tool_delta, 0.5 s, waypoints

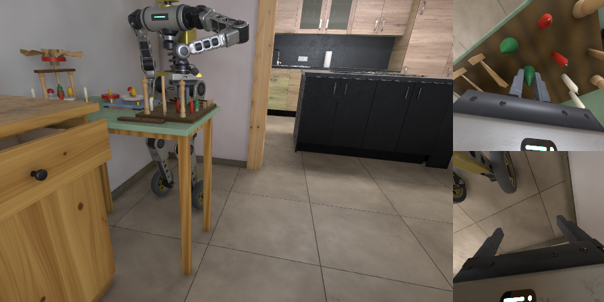R -505 562 1857, 7 100 4, -91 5 41, 110. L -186 194 1109, 0 100 0, -84 0 -54, 20. Base. Camera 1032, 1 36 93, 100 -4 0

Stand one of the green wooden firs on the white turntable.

R500500500 L487509473500500500480
